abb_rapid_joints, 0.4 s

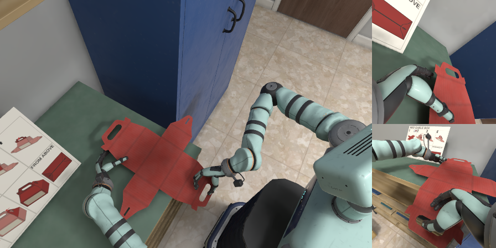R joints 72 39 -79 130 42 -76 141, 374 71 2, -13 60 -79, 99 17 -4, 36, tips 13 16 104, 18 64 105, 3 64 106. L joints 56 36 -20 57 114 -58 60, 698 165 48, 2 -99 -16, -90 -9 43, 81, tips 13 12 102, 17 -90 103, 3 -91 105. Torso joints 198. Base. Camera 328 330 901, 25 -43 -87, -81 -58 6
T_ROB_R: MoveAbsJ [72.4,39.2,-79.4,129.8,42.5,-75.5,141.0], vmax, fine, tool0;
T_ROB_R: g_MoveTo 35.7;
T_ROB_R: Set_thumb [12.8,15.5,104.3];
T_ROB_R: Set_index [17.6,63.7,105.2];
T_ROB_R: Set_middle [3.4,63.9,105.6];
T_ROB_L: MoveAbsJ [55.9,36.1,-19.8,56.9,114.4,-58.2,59.5], vmax, fine, tool0;
T_ROB_L: g_MoveTo 80.6;
T_ROB_L: Set_thumb [12.5,12.1,102.3];
T_ROB_L: Set_index [17.5,-90.3,103.4];
T_ROB_L: Set_middle [3.5,-91.2,104.9];
Set_torso [197.9];
Set_base [0.0,0.0,0.0];

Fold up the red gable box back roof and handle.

T_ROB_R: MoveAbsJ [74.6,43.6,-77.0,129.3,42.3,-69.1,138.5], vmax, fine, tool0;
T_ROB_R: g_MoveTo 26.8;
T_ROB_R: Set_thumb [12.8,19.6,104.3];
T_ROB_R: Set_index [17.6,58.7,105.2];
T_ROB_R: Set_middle [3.4,58.0,104.7];
T_ROB_L: MoveAbsJ [56.3,35.7,-20.7,57.6,113.2,-57.4,61.1], vmax, fine, tool0;
T_ROB_L: Set_thumb [12.5,12.5,102.6];
T_ROB_L: Set_index [17.6,-90.5,103.5];
T_ROB_L: Set_middle [3.5,-91.1,104.4];
Set_base [0.0,0.1,0.0];
